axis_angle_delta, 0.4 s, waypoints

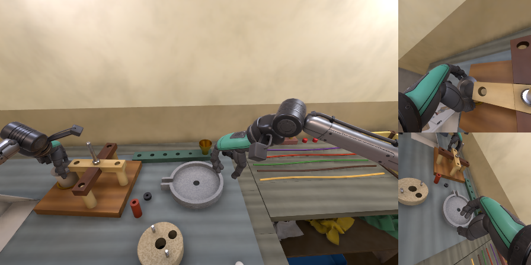R 468 -106 193, 0 0 -100, 64 77 0, 28, tips 15 25 125, 24 68 125, 6 68 125, -10 40 66, -22 40 59. L 601 425 106, -1 2 -100, -87 -50 0, 68, tips 15 -5 124, 24 -89 126, 6 -88 125, -10 -41 60, -22 -41 54. Base. Head -4 29. Camera 130 -6 552, 82 -6 -56, -7 -100 1

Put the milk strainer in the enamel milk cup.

right position: 0.8 0.1 -2.2; thumb: 0.0 0.1 0.0; index: 0.0 0.0 0.0; middle: 0.0 0.0 0.0; ring: 0.0 0.0 0.0; little: 0.0 0.0 0.0
left position: 0.0 -0.1 0.1; gripper: 6.7; thumb: -0.1 0.1 0.0; ring: 0.0 0.0 0.0; little: 0.0 0.0 0.0
base: 0.0 0.0 0.0
head: 0.0 0.1
